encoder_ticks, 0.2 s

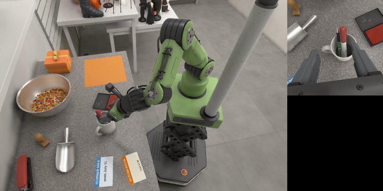R joints -48 35 23 108 58 17 -130, 388 274 193, 65 -17 -74, -25 -97 0, 60. Torso joints 307. Camera 176 673 834, 9 -62 -78, -99 -16 0
1506,2441,2307,3272,2703,2243,572,60,307

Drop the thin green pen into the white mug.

1488,2410,2311,3265,2720,2282,557,94,307
